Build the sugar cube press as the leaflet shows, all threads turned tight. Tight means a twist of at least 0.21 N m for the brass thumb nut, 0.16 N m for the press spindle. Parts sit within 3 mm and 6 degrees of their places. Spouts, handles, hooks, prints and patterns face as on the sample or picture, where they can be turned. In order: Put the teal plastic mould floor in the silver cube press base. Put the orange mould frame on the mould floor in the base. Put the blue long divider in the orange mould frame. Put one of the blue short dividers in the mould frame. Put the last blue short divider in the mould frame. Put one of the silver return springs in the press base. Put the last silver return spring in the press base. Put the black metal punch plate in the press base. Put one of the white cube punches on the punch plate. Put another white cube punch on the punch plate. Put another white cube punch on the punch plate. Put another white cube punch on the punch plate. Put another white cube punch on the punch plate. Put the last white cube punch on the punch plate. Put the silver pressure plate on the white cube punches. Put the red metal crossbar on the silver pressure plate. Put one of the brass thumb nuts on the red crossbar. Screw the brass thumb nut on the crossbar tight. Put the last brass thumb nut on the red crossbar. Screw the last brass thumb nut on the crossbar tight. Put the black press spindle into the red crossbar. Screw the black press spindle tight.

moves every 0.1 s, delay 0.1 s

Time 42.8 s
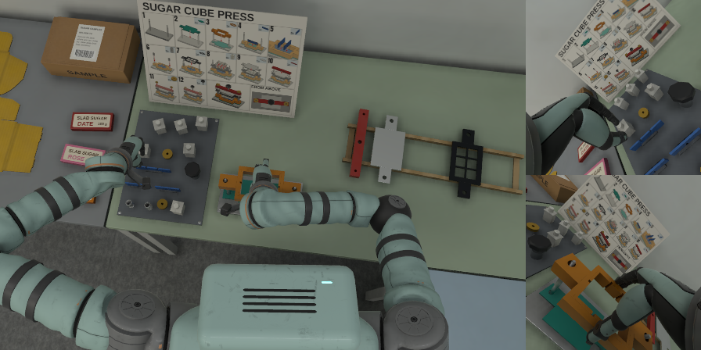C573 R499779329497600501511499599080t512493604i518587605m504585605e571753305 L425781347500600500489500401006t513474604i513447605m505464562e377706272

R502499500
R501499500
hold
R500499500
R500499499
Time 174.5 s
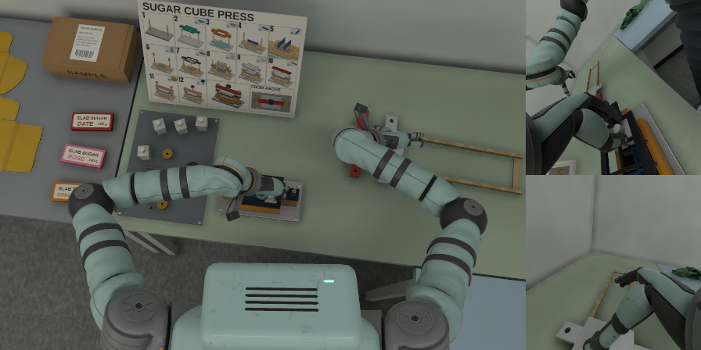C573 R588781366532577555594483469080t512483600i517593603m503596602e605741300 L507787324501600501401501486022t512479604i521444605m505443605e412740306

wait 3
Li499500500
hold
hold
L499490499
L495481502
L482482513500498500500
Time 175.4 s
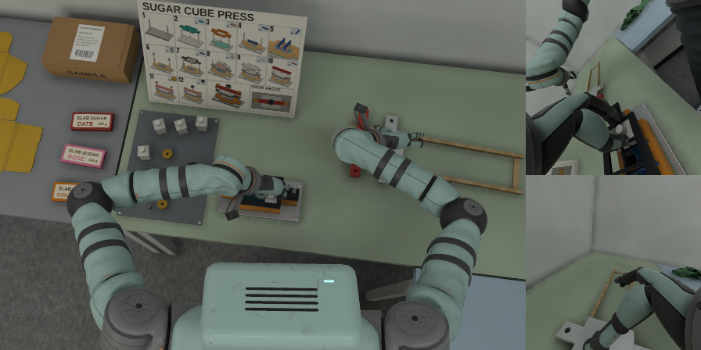C573 R588781366532577555594483469080t512483600i517593603m503596602e605741300 L506783325501600502401501486024t513479605i520443605m505442605e411738307

L469487524500497500500
L462492532500497500500
L459496536500496500500
L460500538499496500500
L462502539499496500500
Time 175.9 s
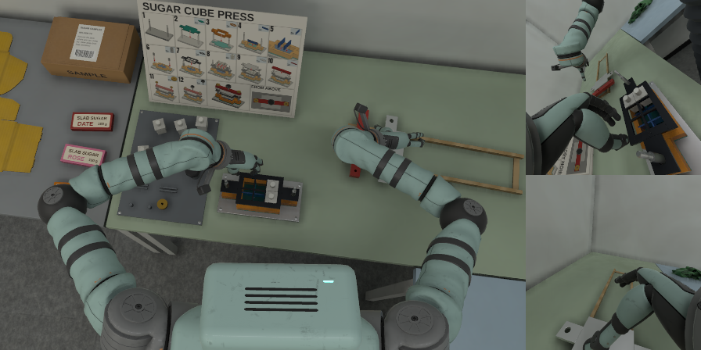C573 R588781366532577555594483469080t512483600i517593603m503596602e605741300 L486780343501600501402501480024t513479605i520443605m505442605e400730302

L464505540500496501500
L466508542501496501500
L469511543501496501500
L471513542500496501500
L474515541500496501500
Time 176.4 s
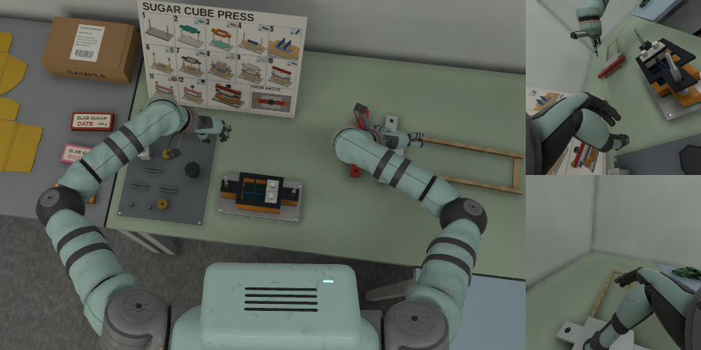C573 R588781366532577555594483469080t512483600i517593603m503596602e605741300 L467786366501600500404501472024t513479605i520443605m505442605e402732303

L477514538501496501500
L484511528501497501500
L490506517
L495502508501499501500
L499500503
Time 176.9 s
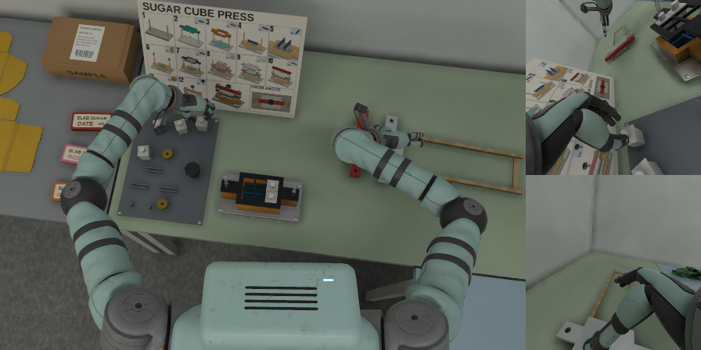C573 R588781366532577555594483469080t512483600i517593603m503596602e605741300 L458791380500600500405500468024t513479605i520443605m505442605e410735307

hold
L500499499
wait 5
L501498499
hold
L501498498
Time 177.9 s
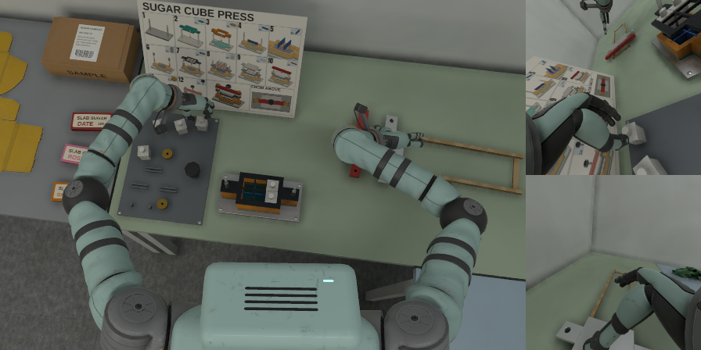C573 R588781366532577555594483469080t512483600i517593603m503596602e605741300 L458792381500600500405500468024t513479605i520443605m505442605e411736308

hold
hold
L501503499
L502509499
L501511499
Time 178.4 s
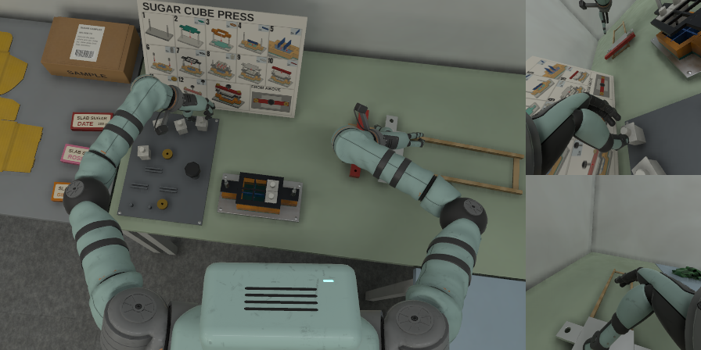C573 R588781366532577555594483469080t512483600i517593603m503596602e605741300 L459794380500600500405500468024t513479605i520443605m505442605e412737308

L501510499
L500505499500499500500
hold
L500498498500500500500
Lt500496500i500503500m500503500
Lt500494500i500505500m500505500
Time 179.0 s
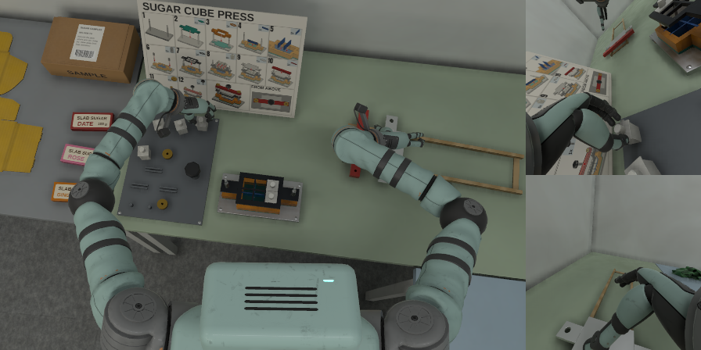C573 R588781366532577555594483469080t512483600i517593603m503596602e605741300 L459797381500600500405500467024t513479605i520443605m505442605e413738308

L500499499
Lt500495500i500505500m500505500
Lt500495500i500505500m500505500
Lt500495500i500505500m500505500
Li500505500
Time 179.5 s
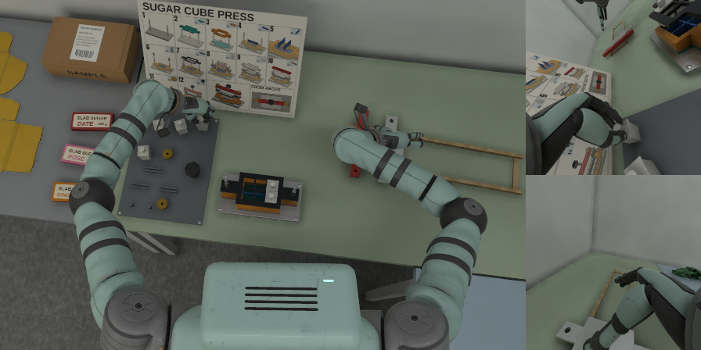C573 R588781366532577555594483469080t512483600i517593603m503596602e605741300 L459797381500600500405500467009t513472605i520450606m505449605e413738308

Lt500498499i500501499m500501499
Lt500493498i500502499m500503499
Lt501488496i499504498m500505498
Lt501486495i499505498m500506497
Lt501488496i499506498
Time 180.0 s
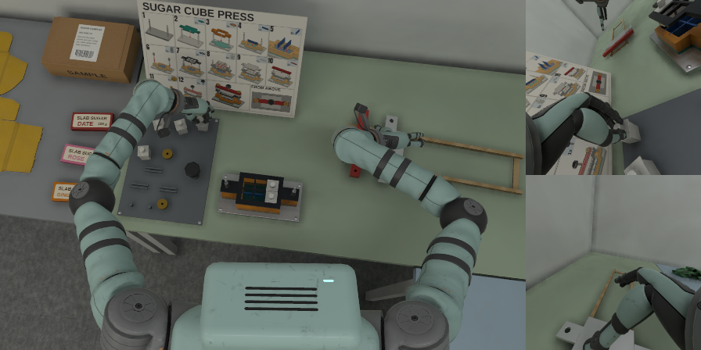C573 R588781366532577555594483469080t512483600i517593603m503596602e605741300 L459797381500600500405500467007t513470605i520452605m505450606e413738308

Lt501488496m500507497
hold
hold
L500489499
L501479498
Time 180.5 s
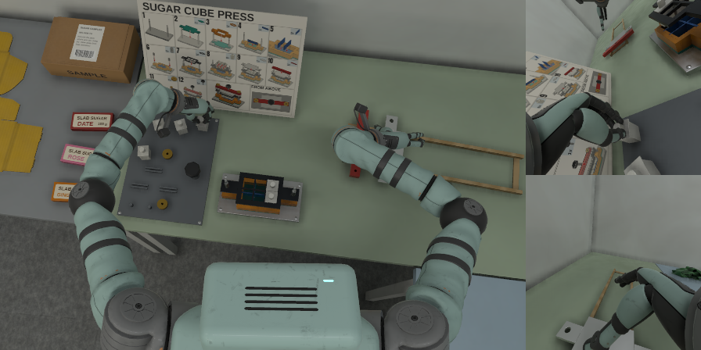C573 R588781366532577555594483469080t512483600i517593603m503596602e605741300 L459797381500600500405500467006t513470605i520452605m505450605e413738308

L505468491
L510461483
L516465471
L523473460
L526478455
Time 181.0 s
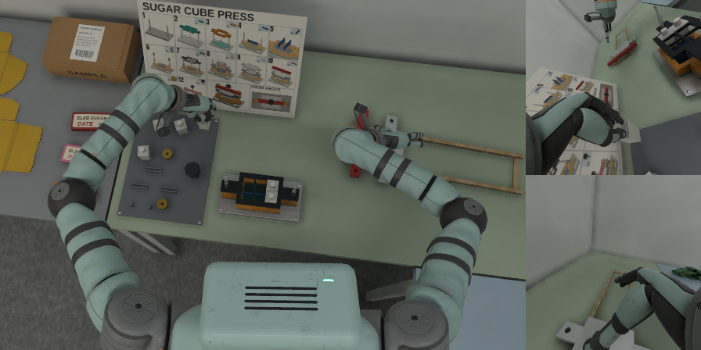C573 R588781366532577555594483469080t512483600i517593603m503596602e605741300 L464780371500600501406500467006t513470605i520452605m505450605e402730304

L527480454
L530483455
L534487456
L538491458499501499500
L540496461
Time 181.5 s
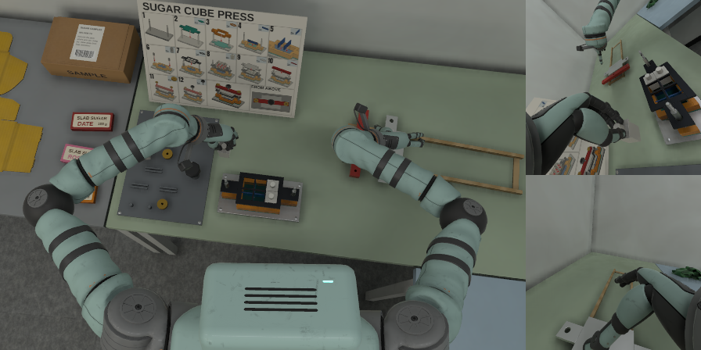C573 R588781366532577555594483469080t512483600i517593603m503596602e605741300 L481772348500600501406500467006t513470605i520452605m505450605e398725302

L541500466
L538503472
L525507481500501500500
L512509490
L504507496
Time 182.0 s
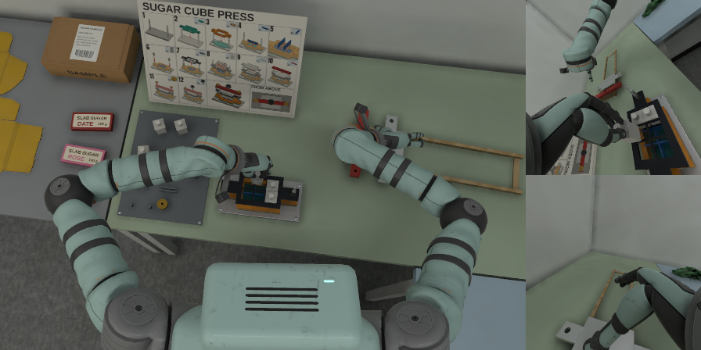C573 R588781366532577555594484469080t512483600i517593603m503596602e605741300 L499774333500600500405500468006t513470605i520452605m505450605e407730307

L501503498
hold
hold
hold
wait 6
L499500499501498499500
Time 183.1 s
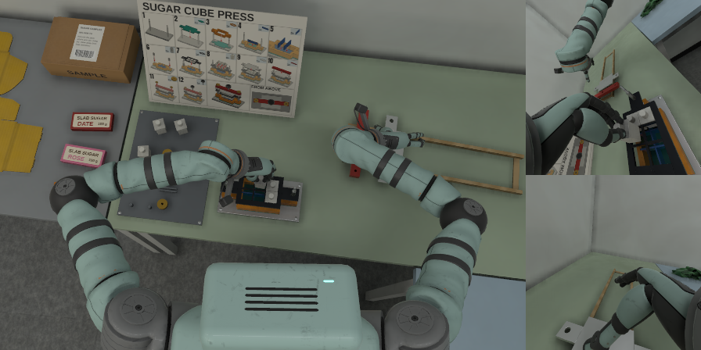C573 R588781366532577555594483469080t512483600i517593603m503596602e605741300 L500776333500600500405500469006t513470605i520452605m505450605e407730307

L499502499501496499500
L499503498501496499500
L500503498501496499500
L500503499
L500504499
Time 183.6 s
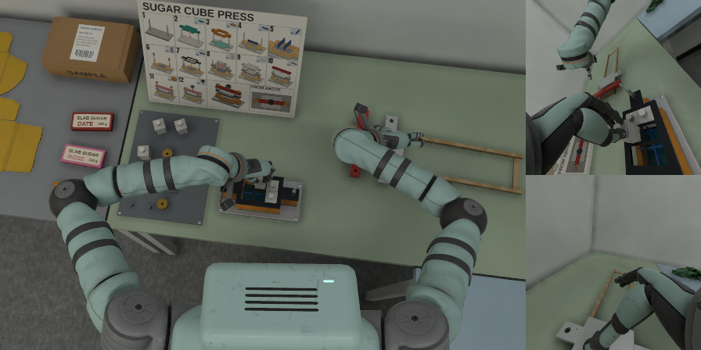C573 R588781366532577555594483469080t512483600i517593603m503596602e605741300 L500778333502600502407502463006t513470605i520452605m505450605e406733306

hold
hold
hold
L500503498
L500509498
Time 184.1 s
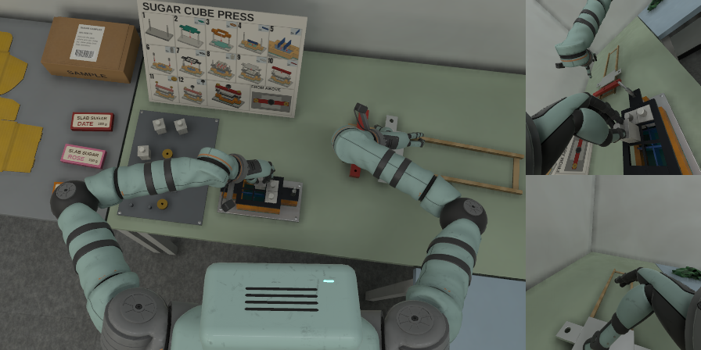C573 R588781366532577555594483469080t512483600i517593603m503596602e605741300 L500779333502600502407502463006t513470605i520452605m505450605e406734305

L500512499
L500514499
L500512499
L500507499t502491497i499504498m500506497
L499503499t500497499i500501499m500502499
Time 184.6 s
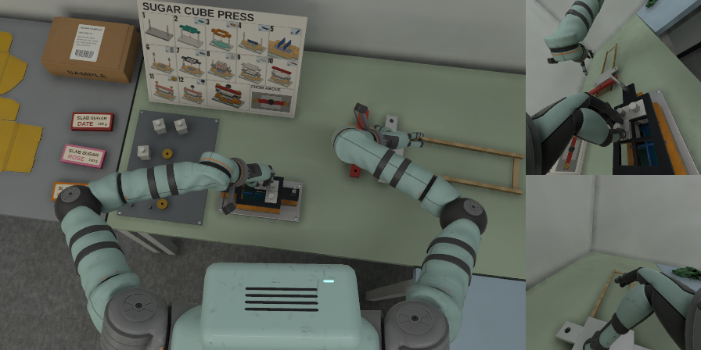C573 R588781366532577555594483469080t512483600i517593603m503596602e605741300 L500786333502600502407502463006t513470605i520452605m505450605e407738304

Lt500501500i500499500m500499500
Lt500501500i500499500m500498500
Lt500502500i500498500m500498500
Lt500502500i500497500m500498500
Lt500506500i500494500m500495500
Lt500507500i500493501m500495500
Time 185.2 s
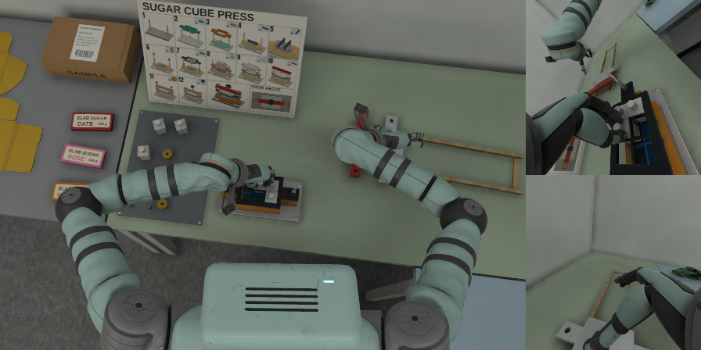C573 R588781366532577555594483469080t512483600i517593603m503596602e605741300 L500787333502600502407502463012t513473605i521449605m506447606e407738304

hold
Li499497500
Li499497500
hold
Li500497500
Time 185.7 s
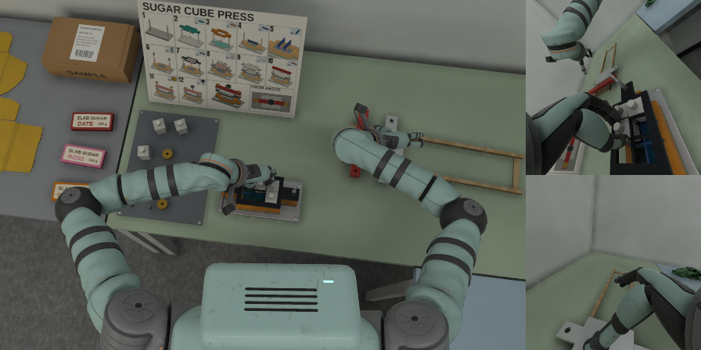C573 R588781366532577555594483469080t512483600i517593603m503596602e605741300 L499787333502600502407502463023t513479605i520443605m506442606e407738304

hold
hold
hold
hold
L500490499
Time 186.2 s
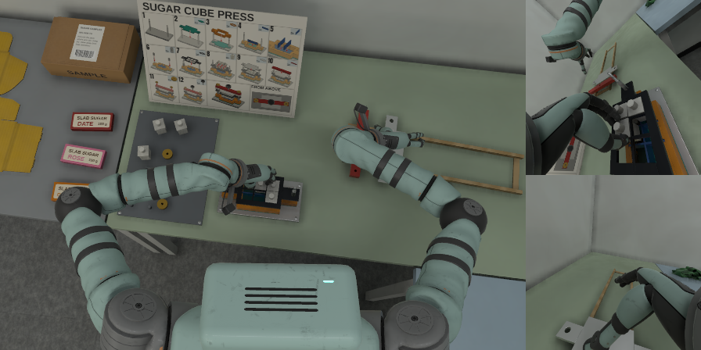C573 R588781366532577555594483469080t512483600i517593603m503596602e605741300 L499787333502600502407502463024t513479605i520442605m506442606e407738304

L497482501i501498501
L483482509500499501500i500500501
L468485517i500501500
L458490521500498500500
L452494522500497500500i500501500
